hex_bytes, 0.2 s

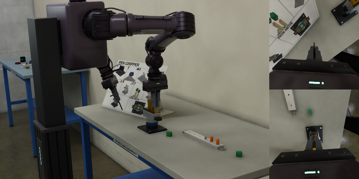R 76 489 1821, 0 100 0, -88 0 -48, 8. L -115 511 2061, 33 94 -8, -22 -1 -98, 5. Base. Camera 621, -1 22 98, 100 5 0

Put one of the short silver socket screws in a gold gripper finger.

7FC805841800800800FFF800800800800800800FF2800800800
